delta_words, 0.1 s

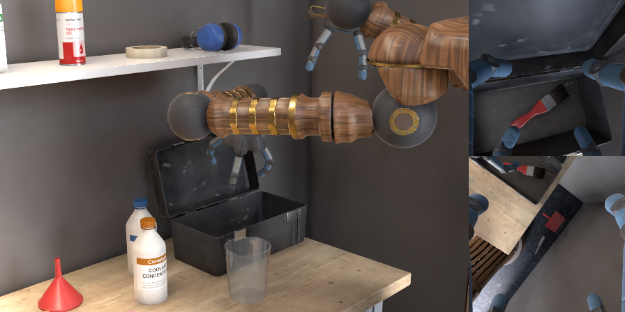R 311 255 2015, -15 99 3, 81 11 58, 195, tips 0 -110 179, 109 0 179, 0 109 179, -109 0 179. L 4 548 1950, -17 84 51, 19 -48 85, 130, tips 0 75 179, 75 0 179, 0 -74 179, -75 0 179. Camera 1708, 0 26 97, 100 1 0

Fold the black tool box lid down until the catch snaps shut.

R right 0 tipaway 0 L left 16 up 38 near 2 tipnear 1 ccw 7 tipleft 6 open 1t500500500i500500500m500499500r500500500
